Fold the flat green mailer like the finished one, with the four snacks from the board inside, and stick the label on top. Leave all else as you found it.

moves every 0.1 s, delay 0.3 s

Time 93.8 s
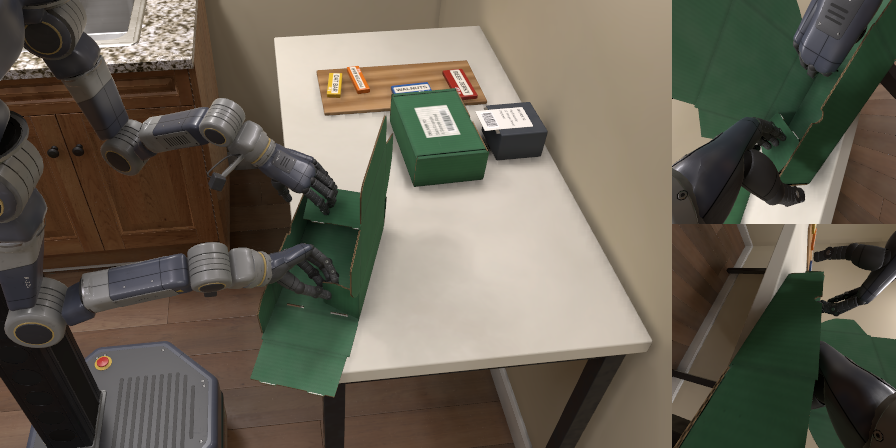C546 R498738441575561476533496594000t510540624i521552625m504552624r487550621l472549609e380723416 L488729490527593524413513548078t515499625i521407626m504406625r488407622l473407608e393722524

L501500508496517501500i500501500
Ri498479490 L502501509496518501500m500505500
L504501508497518501500
L505501507497518502500m500504500
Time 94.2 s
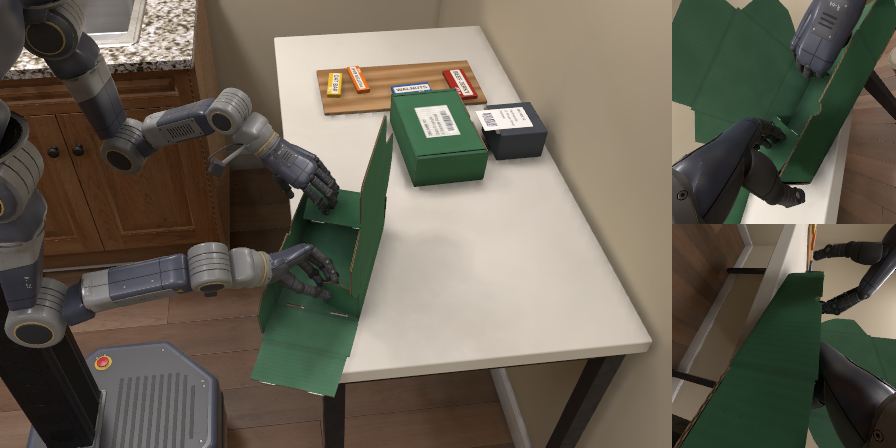C546 R498738441575561476533496594000t510540624i521552625m504552624r487550621l472549609e380723416 L488729492529595515422514561080t515500625i521406626m504403625r488406622l472405607e392722525

L506500507498518502500m501504500
L507500507498518502500
L507501506498517502500
L508501506498517502500m500503500
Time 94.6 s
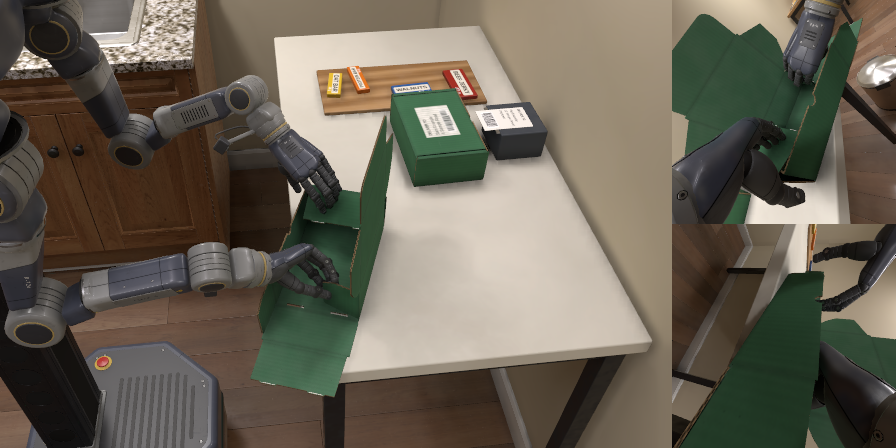C546 R498738441575561476533496594000t510540624i521552626m504552624r487550621l472549609e380723416 L490729495530596501441517579079t515500625i521407626m504406625r488406622l472405607e396720529

L509500505499518501500
L511500504499518501500
L512500503499518501500m499502500
L511500502499517501500m499501500
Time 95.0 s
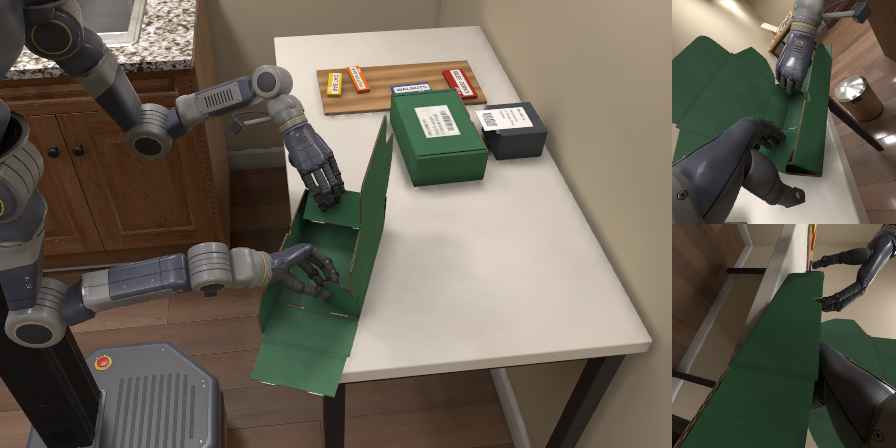C546 R498738441575561476533496594000t510540624i521552626m504552624r487550621l472549609e380723416 L493729497526596490465519592078t515500625i521407626m505407625r488406622l472405607e405717533

L509501501499514500500
L507500501500511500500
L504500500500506500500m500500501
L501500500
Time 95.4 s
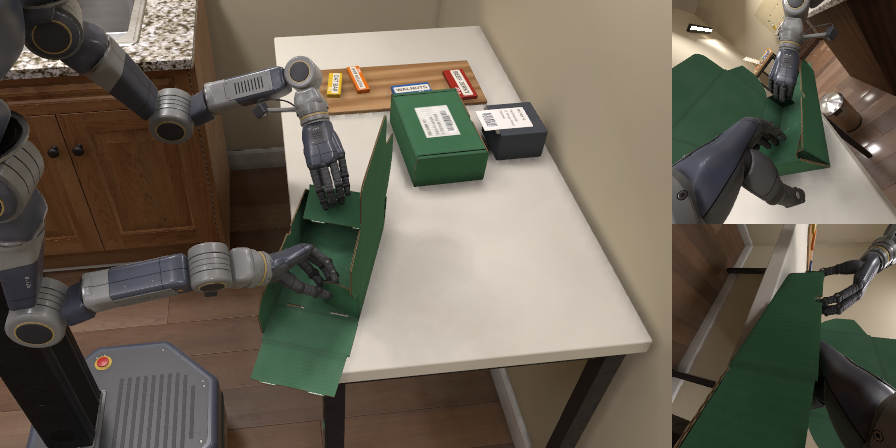C546 R498738441575561476533496594000t510540624i521552626m504552624r487550621l472549609e379723416 L498729499521596482491520597077t515500625i521407625m504408625r488406622l472405607e417709536

Lm500499500
Lm500499500
Lt500499500i500503500m500502500r500502500l500502501
L500501499501501500500t500490500i500511500m500511500r500511500l500510502
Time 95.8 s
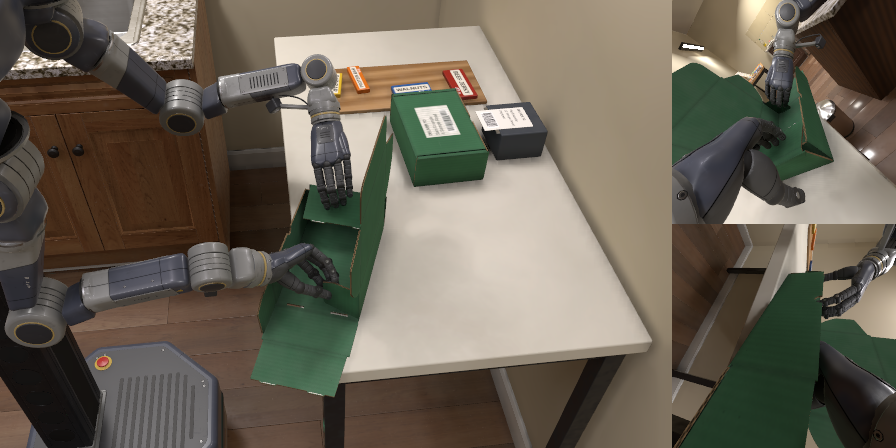C546 R498738441575561476533496594000t510540624i521552626m504552624r487550621l472549609e379723416 L500729499519596479501521598078t515500625i521406625m504408626r488406622l472405607e421705537

L500502499502502500500t500489500i500512500r500512500l501511502
L501502498501503500500t500496500i500501500m500502500r500504500l500504501
L501502497500503501500t500496500i500503500m500501499r500501500l500500499
L501502496500503501500t500498500l500499500
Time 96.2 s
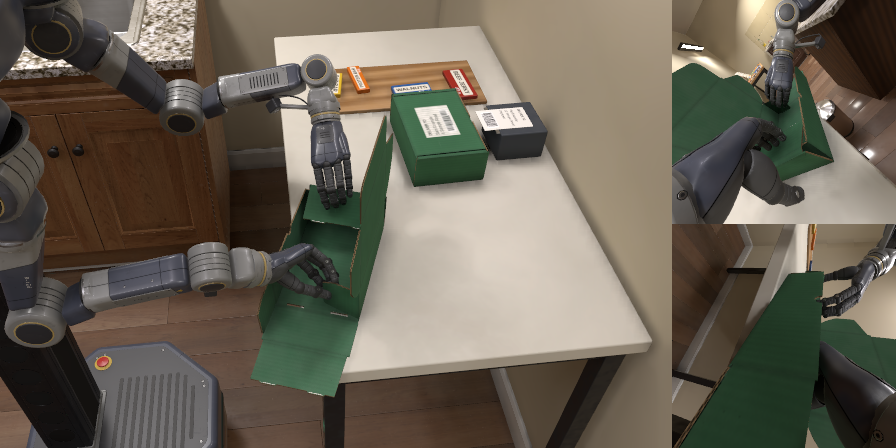C546 R498738441575561476533496594000t510540624i521552626m504552624r487550621l472549609e379723416 L500729498519596479502521598069t515494625i521411625m504410626r488413622l472412609e421705537

L501502495500503500500t500495500i500505500m500503500r500503500l500503500
L501502494499503500500t500495500i500505500m500504500r500505500l500504500
L500502494499503500500i500505500m500505500l500504500
L500502494500502500500t500496499i500505500m500505500r500504500l500504500
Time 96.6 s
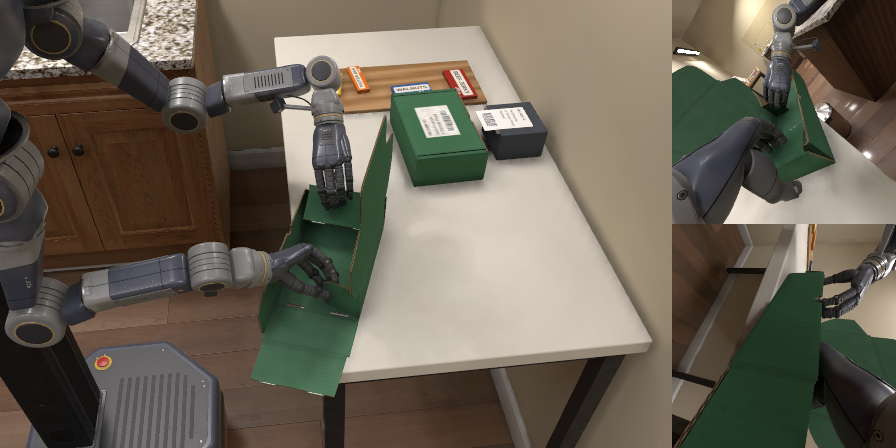C546 R498738441575561476533496594000t510540624i521552626m504552624r487550621l472549609e379723416 L500729497518596478507521598061t515489625i521414625m504413625r488416622l472414609e423704537

L500502494501502500500t500502499i500501500m500502500r500498500l500498500
L500502493502502500500t500503500
L499502492503501499500
L498502493503500499500
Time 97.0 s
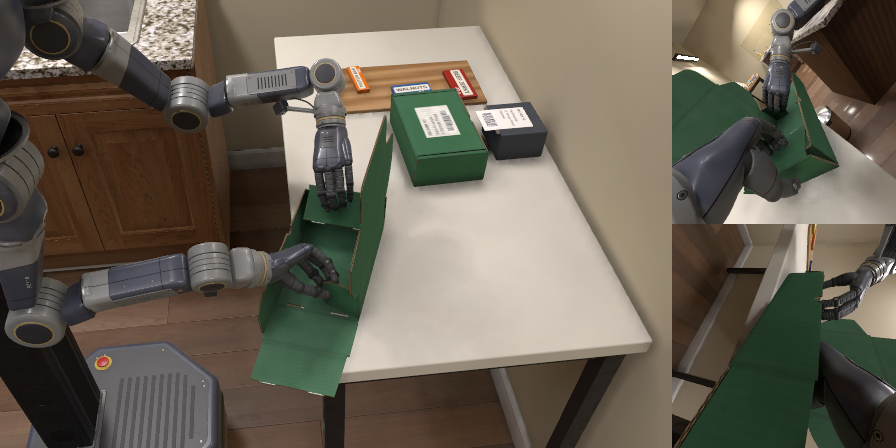C546 R498738441575561476533496594000t510540624i521552626m504552624r487550621l472549609e379723416 L500729495517596476510522597050t515484624i521420625m504418625r488421622l472420609e425703536

L497501494503500500500i500500501
L498501495502500500500
hold
Lt501499500r500501500
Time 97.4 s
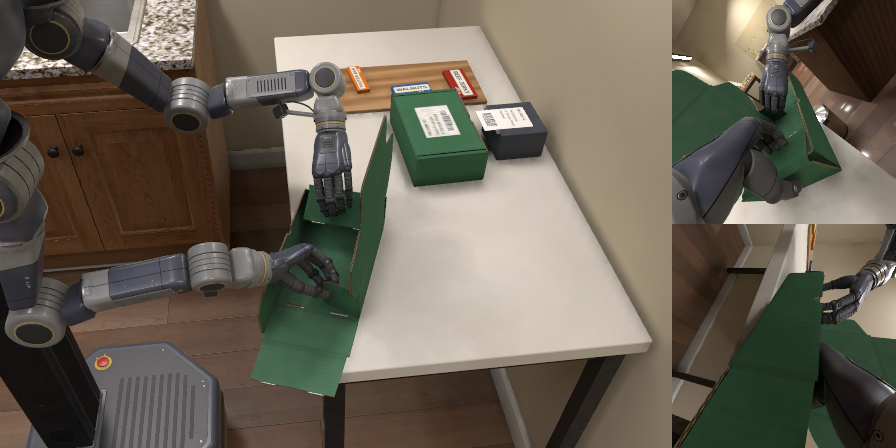C546 R498738441575561476533496594000t510540624i521552626m504552624r487550621l472549609e379723416 L500730492517596480512519598055t515488625i521419625m504418625r488418622l472417609e425703535

Lt501494500i500502500m500501500r500506500l500505500
Lt501491499i500504499m500502500
R499506500
R499504500
R499502501 Lt501490500i500504500
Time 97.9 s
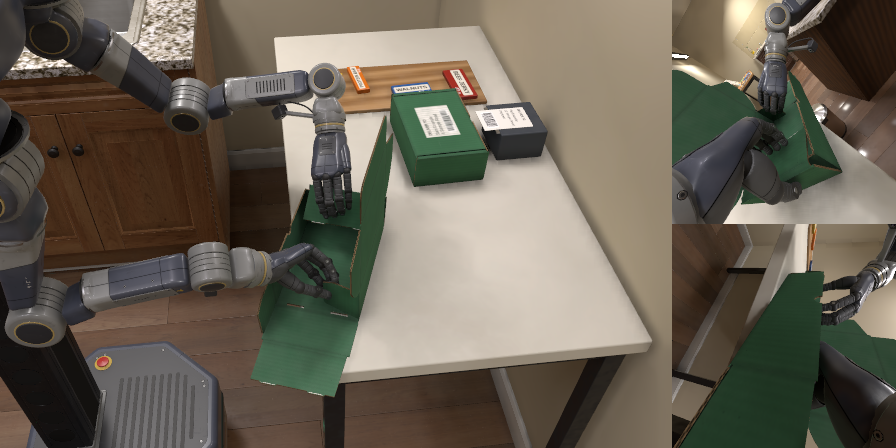C546 R498738441575561476533496594000t510540624i521552626m504552624r487550621l472549609e379723416 L500730491517597481512517598057t515491624i521419626m504418625r488420622l472418609e425703535

R500500501 Lt501493500i500503500
R500499502 Li500503500m500501500r500502500l500502500
Lt500498500m500502500r500503500l500503500
R499500502 Lt500499500
